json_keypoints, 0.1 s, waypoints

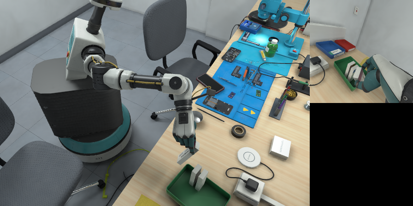R 449 -786 156, 18 -36 -91, -44 -86 26, 21, tips 15 21 124, 15 70 125, 7 45 63, -10 43 56, -22 41 51. Camera 215 -1191 911, 15 64 -75, 97 -23 -1
{"arm": {"points": [427.5, -741.8, 265.8, 458.1, -767.9, 151.0, 440.2, -803.1, 161.5], "thumb": [14.7, 21.5, 124.5], "index": [15.0, 69.6, 125.3], "middle": [6.6, 45.0, 62.6], "ring": [-10.2, 42.8, 55.9], "little": [-22.2, 41.5, 50.8]}}

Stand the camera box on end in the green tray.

{"arm": {"points": [390.1, -744.0, 256.8, 438.6, -792.8, 157.7, 421.7, -811.0, 161.6], "thumb": [15.2, 32.4, 122.7], "index": [16.9, 58.4, 122.6], "middle": [6.6, 44.3, 63.4], "ring": [-10.7, 42.3, 56.5], "little": [-21.9, 41.5, 50.7]}}
